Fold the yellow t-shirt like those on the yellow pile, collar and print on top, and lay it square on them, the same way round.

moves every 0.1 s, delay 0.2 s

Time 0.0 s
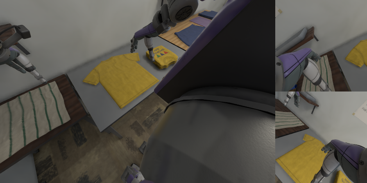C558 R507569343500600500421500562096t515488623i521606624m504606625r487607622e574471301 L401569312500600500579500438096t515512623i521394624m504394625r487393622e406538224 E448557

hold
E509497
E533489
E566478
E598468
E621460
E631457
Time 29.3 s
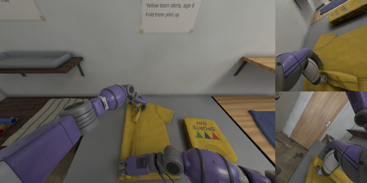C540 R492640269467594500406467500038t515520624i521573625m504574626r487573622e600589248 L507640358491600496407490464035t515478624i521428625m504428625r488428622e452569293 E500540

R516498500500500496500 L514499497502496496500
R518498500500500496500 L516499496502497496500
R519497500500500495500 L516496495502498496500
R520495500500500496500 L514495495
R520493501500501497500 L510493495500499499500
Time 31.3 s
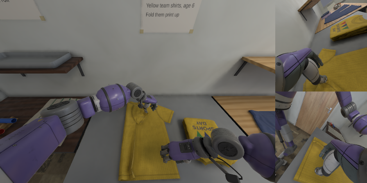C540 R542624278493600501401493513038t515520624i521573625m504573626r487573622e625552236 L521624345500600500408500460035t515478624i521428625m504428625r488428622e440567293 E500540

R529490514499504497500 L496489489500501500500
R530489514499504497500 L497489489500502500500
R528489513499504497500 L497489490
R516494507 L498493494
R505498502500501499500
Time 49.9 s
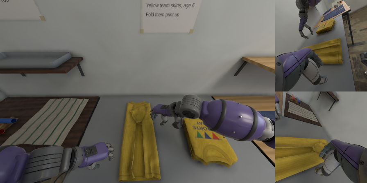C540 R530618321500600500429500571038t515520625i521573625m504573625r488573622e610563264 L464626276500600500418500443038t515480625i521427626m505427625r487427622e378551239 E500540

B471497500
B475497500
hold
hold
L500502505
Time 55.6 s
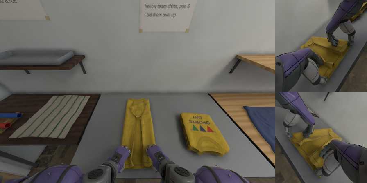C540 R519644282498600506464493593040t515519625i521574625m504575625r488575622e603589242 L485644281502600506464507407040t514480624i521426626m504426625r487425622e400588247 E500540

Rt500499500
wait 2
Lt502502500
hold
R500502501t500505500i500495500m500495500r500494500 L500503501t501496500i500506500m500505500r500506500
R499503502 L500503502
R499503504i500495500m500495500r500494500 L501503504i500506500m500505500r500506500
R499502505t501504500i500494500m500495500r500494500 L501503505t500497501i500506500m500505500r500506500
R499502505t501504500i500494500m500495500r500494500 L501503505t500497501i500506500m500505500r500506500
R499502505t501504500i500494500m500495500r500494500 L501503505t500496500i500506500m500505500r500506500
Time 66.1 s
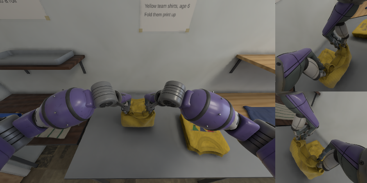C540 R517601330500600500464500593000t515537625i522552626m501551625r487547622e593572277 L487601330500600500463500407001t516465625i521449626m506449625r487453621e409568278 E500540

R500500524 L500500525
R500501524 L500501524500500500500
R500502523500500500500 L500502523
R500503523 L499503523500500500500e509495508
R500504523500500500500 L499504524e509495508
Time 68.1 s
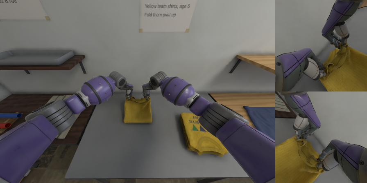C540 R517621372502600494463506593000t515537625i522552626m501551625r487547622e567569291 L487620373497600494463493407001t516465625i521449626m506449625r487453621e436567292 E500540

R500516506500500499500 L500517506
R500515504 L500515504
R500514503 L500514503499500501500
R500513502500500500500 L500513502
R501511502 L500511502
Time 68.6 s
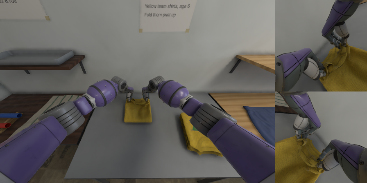C540 R517629375503600493463508592000t515537625i522552626m501551625r488547622e561571292 L487629376497600493463492408001t516465625i521449626m506449625r487453621e442569293 E500540

R500510501499500500500 L500509501
R499508500 L500507500
R500505500 L500506500
R500503500 L500504500
hold
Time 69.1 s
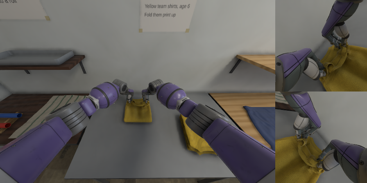C540 R517634376503600492463509592000t515537625i522552626m501551625r488547622e558571292 L487634376497600493463492408001t516465625i521449626m506449625r487453621e445570293 E500540

hold
R500500500 L500500500
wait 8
R500500502t505536482i497479490m504491495r500502500 L500500502t504464482i498522489m499509495r500498501
R500500504t502517493i498495497m503500498r499511501 L500500504t501481492i499506496m499498498r500491501
R500500504501500500500t500495499i499513500m501512500r500516500 L500500504t499504499i500488501m498488500r500479502
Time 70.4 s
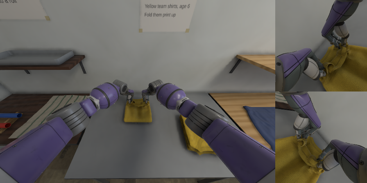C540 R517635376503600492463509592000t515537625i522552626m502552626r488547622e557571292 L487635376497600493463492408001t516465625i521449626m506449625r487453621e446570293 E500540

R500500504502500500500t500486500i500517500m500518500r500517500 L500500503501500499500t499512500i500483500m499483500r499477501
R501500503502500501500t500482500i500519499m500516499r501510499 L500499503502500499500t499516501i500481500m499483500r500485499
R500500502502500501500t500487501i500510499m500509500r500509500 L500500502503500499500t500512501i500489499m500490500r500495498
R501500501503500501500t500496500i500502499m500502500 L500500502503500499500t500504500i500496499m500497500r501500499
R500500502504500502500i500498500r500504500 L500500502504500498500i500501499
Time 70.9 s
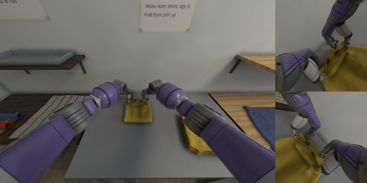C540 R517635378502600495463506593033t515523624i521572625m504571625r488567622e556571292 L487634378498600495463495407033t515476624i521429626m504429625r487429622e446570293 E500540

R500500503504500502500 L500500503504500498500t500499500i500501500
R500500504504500502500 L499501504504500498500
R500500507506500502500 L499500507506500498500t500499500i500499500r500501500
R501500509506500502500 L499500509506500498500t501494499i500502500m500501500r500505500
R501500510506500502500 L500499511506500497500t501490498i500505499m500503499
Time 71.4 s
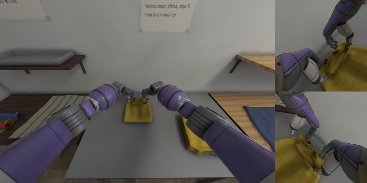C540 R517635380499600504463496593032t515523624i521570625m504570625r488571622e559573291 L487634381501600504463504407032t515477624i521430625m504430625r488430622e444572291 E500540

R500499512506500503500 L500499512506500497500i500504499
R500499512506500502500 L500499512506500498500t500496500m500502500r500502500
R500497511505500502500 L500497511505500499500t500501500
R501494509503500501500 L500494509503500499500t499509502i500496501m500498501r500495500
R500491508503500501500 L500491507502500499500
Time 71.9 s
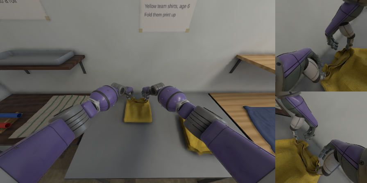C540 R517634387494599514463485592032t515523624i521570625m504570625r488571622e556573291 L487634387506599514463515408020t516468623i521434624m504432625r488435622e447571292 E500540

R500487505 L499487505i500497501
R501485501 L497485502501500500500
R502483499 L498483499e483496501
R503483497e516496500 L498484497e482495500
R502484495 L498485494
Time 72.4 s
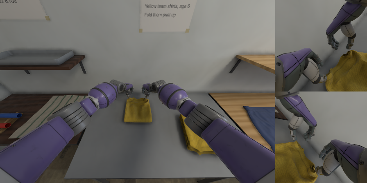C540 R517626389494598517463482591032t515523624i521570625m504570625r488571622e559571292 L486626389507598517463518409031t515476625i521430625m504431625r488430622e444569293 E500540

R502485492499499500500 L498485492
R502488488 L498488488499501500500
R502489486499499500500 L498488486498502500500
R502490482499498499500 L498490482
R502492480498498499500 L498492480499502501500
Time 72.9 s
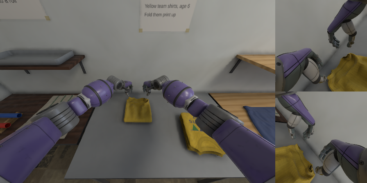C540 R519619384494599516462483591032t515523624i521570625m504570625r488571622e568571290 L485619384507599516462517409031t515476625i521430625m504430625r488430622e434569291 E500540

R502494479498498500500 L498494479499502501500
R502494478499498500500 L498494478498502500500
R503496476499498500500 L498496477498502500500
R503498477499498500500 L497498477499502500500
R503500477499498500500 L497499476499502500500
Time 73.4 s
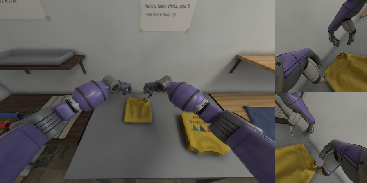C540 R520615372494599514459485590032t515523624i521570625m504570625r488571622e579573284 L484615372506599513459515410031t515476625i521430625m504430625r488430622e423570286 E500540

R502500477499498500500 L497500477499502500500
R502502476e516501490 L498502477
R502503477499498500500 L498503477500502500500
R503504477 L498504477
R503504477500499500500 L497504477500502500500e485500489
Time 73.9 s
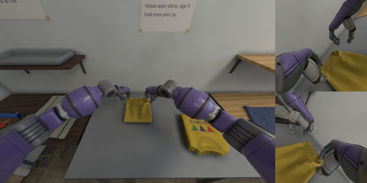C540 R521615359494599512456486589032t515523624i521570625m504570625r488571622e588575278 L482615359506599513456514412031t515476625i521430625m504430625r488430622e414573279 E500540

R503504478500499500500 L497504478
R502504479500498500500 L497504479499501500500
R501503487 L498503487
R501501496
hold
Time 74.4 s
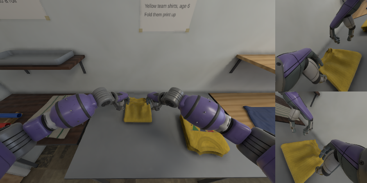C540 R522617348494599513453486587032t515523624i521570625m504570625r488571622e594577272 L481617349507599513454514412031t515476625i521430625m504430625r488430622e408574274 E500540

hold
hold
hold
R499502498t500495500i500505500m500505500r500505500 L501502498501500500500t500505500i500496500m500495500r500495500
R498504496501501501500 L502504496i500495500m500494500
R497506493502502501500 L502506493501498499500
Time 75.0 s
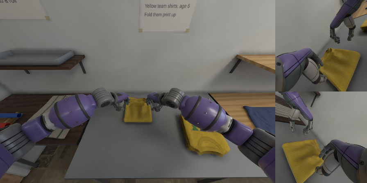C540 R523618348494599512453486587032t515523624i521570625m504570625r488571622e594577272 L481617348507599512454514412031t515476625i521430625m504430625r488430622e408574273 E500540

R497507492502503501500 L503507491502497499500m500498500r500498500
R497509491 L503509490502498499500
R497509490502502501500 L503509491502498499500
R497511491502503501500 L503510491502497499500
R497511491502503501500 L503511491502497499500
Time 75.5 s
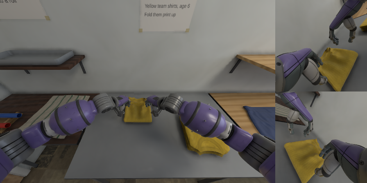C540 R521621344492599515457483589041t515519624i521575625m504575625r488576622e594581267 L482621344508598516457517412041t515481625i521425625m504425625r488424622e407578270 E500540

R496510492 L503511492
R497511493501502500500 L503511492501498499500
R497512494501502500500 L503512494501498499500
R498512494501502501500 L502512495501498500500
R498513495501502501500 L502513495501498500500
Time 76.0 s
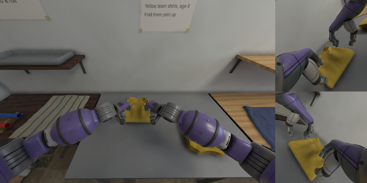C540 R519627340492598519461480590041t515518624i521575625m504575625r488576622e593586263 L484627340509598519461521410041t515481625i521425625m504425625r488424622e408583265 E500540

R498514497 L502514496501498500500
R499514498501501500500 L501514498
R499514497501502500500 L501514498501499500500
R499509498 L501510498
R499507499 L501507498500499500500
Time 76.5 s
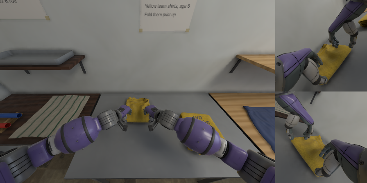C540 R518635338492598521464478591041t515518624i521575625m504575625r488576622e591591259 L485634338508598521464522409041t515481625i521425625m504425625r488424622e411588262 E500540

R500504500e500499501
Re501498502 L500501501
hold
hold
R500501500 L500501500
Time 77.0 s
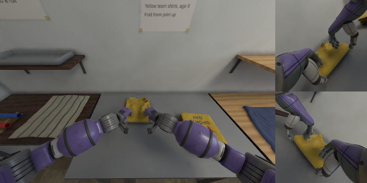C540 R518637337492597521465478591041t515518624i521575625m504575625r488576622e591591259 L485637337508597521465522409041t515481625i521425625m504425625r488424622e411589261 E500540

R500503500 L500502500
R500504500 L500504500
R500505501 L499506500
R500506501 L499506500
R500506501 L500506500e500499501
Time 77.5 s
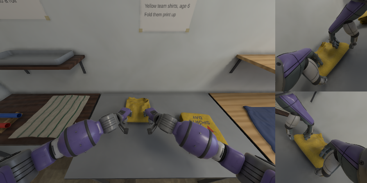C540 R518639337492597521465478591041t515518624i521575625m504575625r488576622e590591259 L485639338508597521465523409041t515481625i521425625m504425625r488424622e412589261 E500540

R500505501 L500506500
R499505501 L500505501
R500506500 L500505501
R500506500 L499506500
R500505500 L500505500
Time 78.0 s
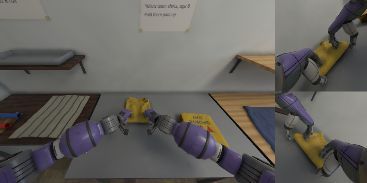C540 R518642338492597521465477591041t515518624i521575625m504575625r488576622e589592258 L485642338508597521465523409041t515481625i521425625m504425625r488424622e412590261 E500540

R500503501 L500503500
R500502501 L500503500
hold
Lt501501500
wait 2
R500501501502500501500t500503500i500497500m500497500r500497500 L500502502502500499500t501497500i500503500m500503500r500503500
R500501503503500501500t500505500i500495500m500495500r500495500 L501502503503500499500t501495500i500505500m500505500r500505500
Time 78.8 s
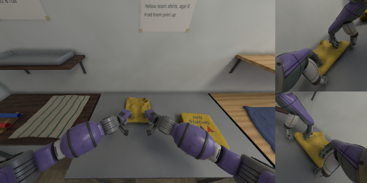C540 R518643338492597521465478591042t515518624i521575625m504575625r488576622e589593259 L485643338508597521465522409041t514481624i521425625m504425625r488424622e412590261 E500540

R499501503503500501500m500495500r500495500 L501502503503500499500i500505500m500505500r500505500
R499501504503500501500t500504500i500495500m500495500r500495500 L501502504503500498500t500496500i500505500m500505500r500505500
R499501504503500501500t500503500i500495500m500495500r500495500 L501501503503500498500t500496500i500505500m500505500r500505500
R499501503503500501500t500503500i500495500m500495500r500495500 L501501503504500499500i500505500m500505500r500505500
R499500503504500501500t500503500i500495500m500495500r500495500 L501501503504500499500t500496500i500505500m500505500r500505500
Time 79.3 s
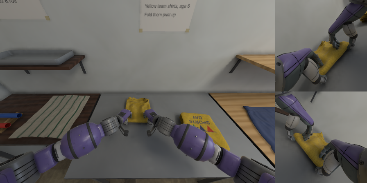C540 R518643340490596526465473590030t515523624i521569625m504569625r488569622e588594257 L486643340510596526465528410030t515476624i521431625m504431625r488430622e413591260 E500540

R499500503504500502500t500503500i500495500m500495500r500495500 L501501503503500499500t500496500i500505500m500505500r500505500
R498500503503500502500t500503500i500495500m500495500r500495500 L501500504503500499500t500496500i500505500m500505500r500505500
R499500503503500501500t500504500i500495500m500495500r500495500 L501500504504500499500t500496500i500505500m500505500r500505500
R499500503503500501500t500504500i500495500m500495500r500495500 L501500503504499498500t499496500i500506500m500505500r500505500
R499499503503500501500t500504500i500495500m500495500r500495500 L501499502503500498500t499496500i500506500m500505500r500505500
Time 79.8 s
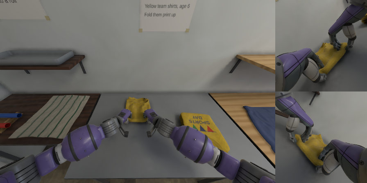C540 R517643341488594532466466588019t515527624i521561625m504561625r488562622e587596255 L486643341512594532466534412017t516471624i521439626m504439625r488438622e414593258 E500540

Rt500505500i500494500m500495500r500495500 L501499502t499495500i500506500m500505500r500506500
Ri500494500m500494500r500495500 Lt500495500i500507500m500506500r500506500
Rt499505500i500494500m500494500r500494500 Lt500494500i500507499m500506500r500506500
Rt499506500i500493499m500494500r500494500 Lt500493499i500509498m500507499r500506499
Rt499507499i500493498m500493499r500494499 Lt500497499m500507499r500506499
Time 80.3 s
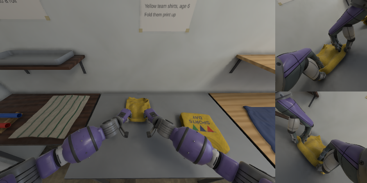C540 R516642342487593535466463586008t516531625i521554626m504554626r488555622e586596254 L487642342514593535466538414007t515467625i521445627m504445626r488446622e415594257 E500540

Rt500507499r500495499 Lt501487496i499509497m501505497
Rt501519494i499489496m501494497 Lt502471489i498517493m501508495
Rt503533486i497481491m501490494 Lt504458481i497523489m501511493
Rt505544478i496475487m502487492 Lt505456478i497526487m501513493r500501500
Rm502486492
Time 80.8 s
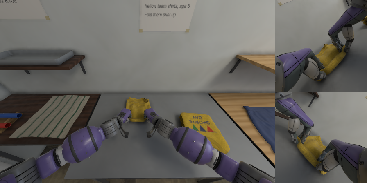C540 R516642342487593535466463586003t516532625i522550626m504550627r487548622e586596254 L487642342514593535466538414004t515467625i521448626m504448626r487452621e415594257 E500540

Rt505543478i496475487
Lm503514493
Rm503486492
R500499501 L500499501
R500497501 L500497501m500515492
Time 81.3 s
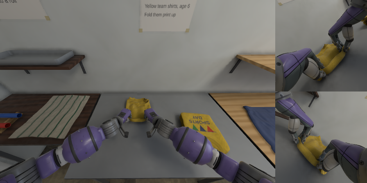C540 R516642342487593535466463586001t516534625i521550626m503550626r487548622e587596255 L487642342514593535466538414003t516466625i522448626m505448627r487452622e415594257 E500540

R500494500m502485492 L500494501
R500491500 L499491501
R500489501499500500500 L499489501499500500500
R500488501 L500487501
R501488501499500500500e505493506 L500487501499500500500
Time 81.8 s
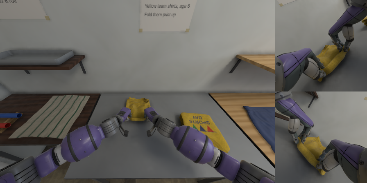C540 R516639343487593534466463587001t515534625i521550626m503550627r487548622e588595256 L487639343514593534466537413003t515466625i522448626m503448627r487453622e413593258 E500540

R500487501e505493507 L500488501
R500487501499500500500 L500487501499500500500
R500488501498500500500 L499488501498500501500
R501488502 L500487502
R500488502499500500500 L500488502499500500500
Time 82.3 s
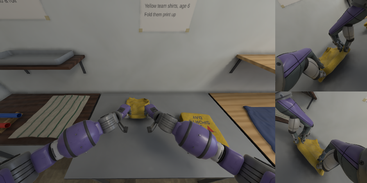C540 R517632343487594532466465588001t515534625i521550626m503550627r487548622e590592259 L486632343514594532466535413003t515466625i522448626m503448627r487453622e411590261 E500540

R500487502499500500500 L499488502499500500500e496491507
R500488502498500500500 L499487502498500500500
R500488503 L500488503
R500488503498500500500 L500488503498500500500
R501488503 L500488503498500500500
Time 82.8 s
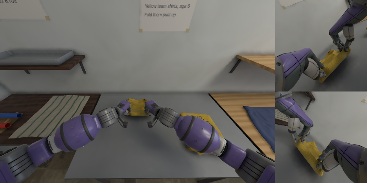C540 R516625344487594530466467588001t515534625i521550626m503550627r487548622e591589262 L486625344513594530466533412003t515466625i522448626m503448627r487453622e410586264 E500540

R501487503499500500500 L500488503
R500489503498500500500 L500489503498500500500
R500488504498500500500 L500488504498500500500
R500489504 L500489503
R500491503499500500500 L500490503499500500500
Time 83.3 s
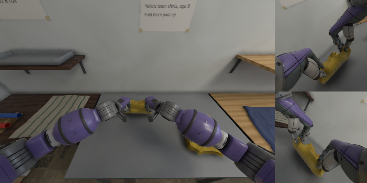C540 R517619346487595527466470589001t515534625i521550626m503550627r487547621e591586265 L486619346513595527466530411003t515466625i522448626m503448627r487453622e410582268 E500540

R500493502 L499492502
R500495501499500500500 L500495501499500500500
R500497501
L500499501
hold
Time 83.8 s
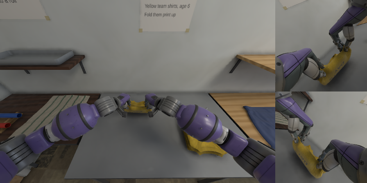C540 R517615347487596525466472590001t515534625i521550626m503550627r487547621e591584267 L486615347513596526466529410003t515466625i522448626m503448627r487453622e410581269 E500540

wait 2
R500497500 L500498500499500500500
R500494501499500500500 L500495501
R501491502 L500491502499500500500
R501490503498500500500 L500489502498500500500
R500486503497500500500e501490509 L500486503498500500500
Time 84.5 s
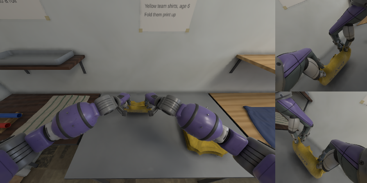C540 R517613347487596525466472590001t515534625i521550626m503550627r487547621e591583268 L486614347513596525467528410003t515466625i522448626m503448627r487453622e410580270 E500540

R500484504e501489510 L500484504498500500500
R500483504498500500500 L500482504497500500500
R500482503497500500500 L500482504497500500500
R500482503497500500500 L500482504498500500500
R500483504497500500500 L500483503498500500500e500488509
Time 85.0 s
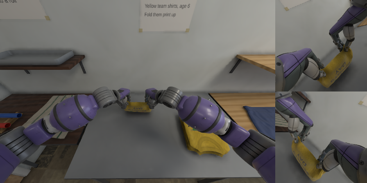C540 R517605349487597521467476591001t515534625i521550625m503550627r487547621e591578273 L486605349514597520467524409003t515466625i522448626m503448627r487453622e410575275 E500540

R500483504497500500500 L500482503497500500500
R500482503498500500500 L499482503497500500500
R500482502498500500500 L500482503497500500500
R500482501497500500500 L500483502497500500500
R500482502497500500500 L500483502498500500500
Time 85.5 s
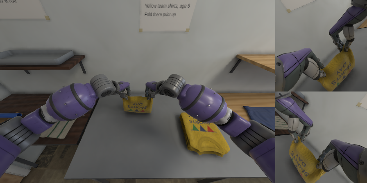C540 R517596350487598516467480592001t515534625i521550625m503550627r487547621e590574277 L486596350514598516467520408003t515466625i522448626m503448627r487453622e410570278 E500540

R500483502497500500500 L499483501498500500500
R500483501497500500500 L500482501497500500500
R500482500498500500500 L500482501497500500500
R500482500498500500500 L500483500497500500500
R500482500497500500500 L500482500497500500500t505457477
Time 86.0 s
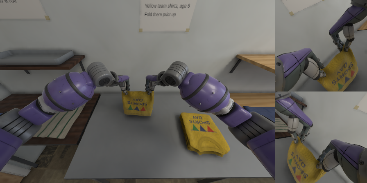C540 R517587351486598511467485593001t515534625i521550625m503550627r487547621e589569281 L486587351514598511467515407003t515466625i522448626m503448627r487453622e412565282 E500540

R500482500497500500500 L500482500497500500500
R500483500497500500500 L500483499497500500500
R500483500497500499500 L500483499498500501500
R500483499497500499500 L500483499498500501500
R500485499498500500500e499488505 L500484499497500500500
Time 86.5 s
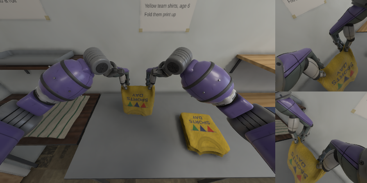C540 R517576351486599505467491594001t515534625i521550625m503550627r487547621e587562286 L486576351514599505467510406003t515466625i522448626m503448627r487453622e414559286 E500540

R500487499498500500500 L500487499
R500491499 L500491500499500500500
R500493500499500500500 L500494500499500500500
hold
L500498500
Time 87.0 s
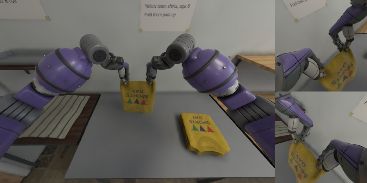C540 R517570350487599502467494594001t515534625i521550625m503550627r487547621e586558288 L486569350513599502467506406003t515466625i522448626m503448627r487453622e415555288 E500540

hold
hold
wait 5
B500498500
B499495499
B498491498
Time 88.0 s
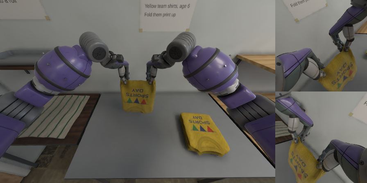C540 R517569350487599501467494594001t515534625i521550625m503550627r487547621e586558288 L486569350514599502467506406003t515466625i522448626m503448627r487453622e415555288 E500540

B497487498
B497483497
B496480496
B495477496
B495474496
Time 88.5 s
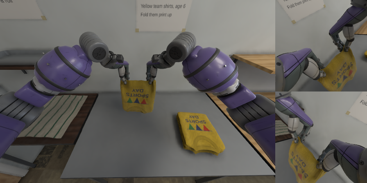C540 R517569350487599501467494594001t515534625i521550625m503550627r487547621e587558288 L486569350514599502467506406003t515466625i522448626m503448627r487453622e417555288 E500540

B494472495
B493468494
B493467494
B493465494
B493464494
